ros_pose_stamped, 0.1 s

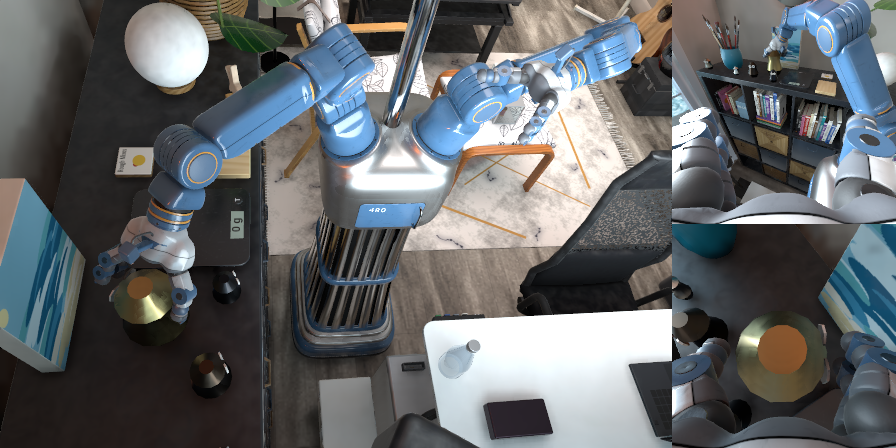R 563 -519 1588, 56 -36 -74, -54 -84 0, 104, tips 0 -63 116, 15 63 117, -15 63 117. L 259 106 1675, 35 -91 -20, -93 -37 7, 115, tips 0 72 116, 15 -71 117, -15 -71 117. Camera 872 -333 2295, -50 13 -85, 9 99 10
right_pose: {position: {x: 0.5632, y: -0.5194, z: 1.5882}, orientation: {x: 0.896, y: -0.265, z: 0.343, w: 0.100}}
right_gripper: {position: 0.1036}
right_thumb: {thumb_x: 0.0000, thumb_y: -0.0634, thumb_z: 0.1161}
right_index: {index_x: 0.0153, index_y: 0.0627, index_z: 0.1171}
right_middle: {middle_x: -0.0153, middle_y: 0.0627, middle_z: 0.1172}
left_pose: {position: {x: 0.2589, y: 0.1058, z: 1.6754}, orientation: {x: 0.653, y: -0.415, z: 0.510, w: 0.376}}
left_gripper: {position: 0.1146}
left_thumb: {thumb_x: 0.0000, thumb_y: 0.0720, thumb_z: 0.1156}
left_index: {index_x: 0.0152, index_y: -0.0707, index_z: 0.1173}
left_middle: {middle_x: -0.0152, middle_y: -0.0707, middle_z: 0.1173}

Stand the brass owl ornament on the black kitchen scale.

right_pose: {position: {x: 0.5636, y: -0.5196, z: 1.5887}, orientation: {x: 0.896, y: -0.265, z: 0.343, w: 0.100}}
right_gripper: {position: 0.0946}
right_thumb: {thumb_x: 0.0000, thumb_y: -0.0584, thumb_z: 0.1161}
right_index: {index_x: 0.0153, index_y: 0.0567, index_z: 0.1172}
right_middle: {middle_x: -0.0153, middle_y: 0.0567, middle_z: 0.1172}
left_pose: {position: {x: 0.2589, y: 0.1058, z: 1.6755}, orientation: {x: 0.653, y: -0.415, z: 0.510, w: 0.377}}
